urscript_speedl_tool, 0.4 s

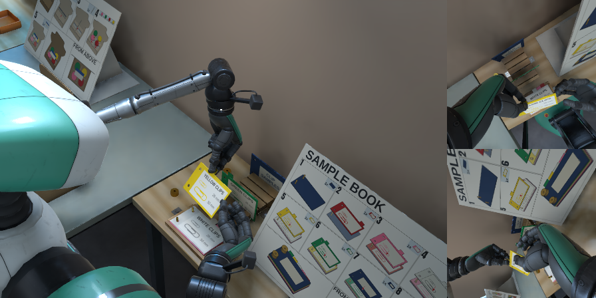R 46 866 755, -21 -25 95, 71 62 32, 17, tips 15 31 124, 21 63 126, 4 63 125, -13 63 122, -28 65 110. L 13 851 858, -39 71 -59, -57 -69 -45, 0, tips 15 -39 125, 17 -52 126, 6 -44 65, -10 -41 57, -22 -41 52. Base. Camera 1000, 3 68 74, 100 -4 0

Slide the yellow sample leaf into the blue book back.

speedl(in_tool([-0.019, -0.003, 0.053, 0.02, 0.01, -0.02]), a=5) # right
rq_move(209) # right
set_thumb([0.000, 0.000, 0.000]) # right
set_index([0.000, 0.000, 0.000]) # right
set_middle([0.000, 0.000, 0.000]) # right
set_ring([0.000, 0.000, 0.000]) # right
set_little([0.000, 0.000, 0.000]) # right
speedl(in_tool([-0.001, -0.001, 0.000, 0.00, 0.00, 0.00]), a=5) # left
rq_move(255) # left
set_thumb([0.004, -0.003, 0.000]) # left
set_index([0.000, 0.000, 0.000]) # left
set_middle([0.000, 0.000, 0.000]) # left
set_ring([-0.001, -0.003, 0.000]) # left
set_little([0.000, 0.000, 0.000]) # left
set_base([0.000, 0.000, 0.000])
